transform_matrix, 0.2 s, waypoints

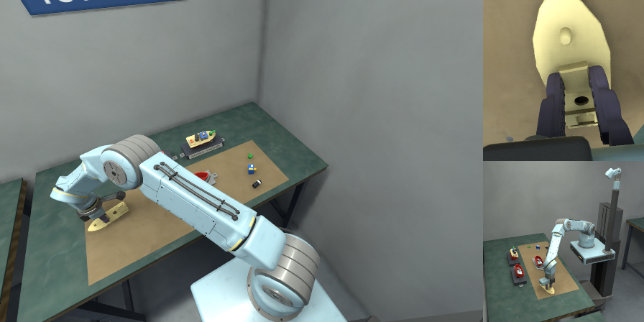R 556 415 20, 0 0 -100, 97 26 0, 21. Base. Camera 8 145 714, 58 -34 -74, -50 -86 0
matrix: -0.262 0.965 0.003 0.556 0.965 0.262 0.002 0.415 0.001 0.003 -1.000 0.020; gripper: 0.021
base: 0.000 0.000 0.000

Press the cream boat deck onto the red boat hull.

matrix: -0.265 0.964 0.003 0.556 0.964 0.265 0.002 0.416 0.001 0.003 -1.000 0.020; gripper: 0.000
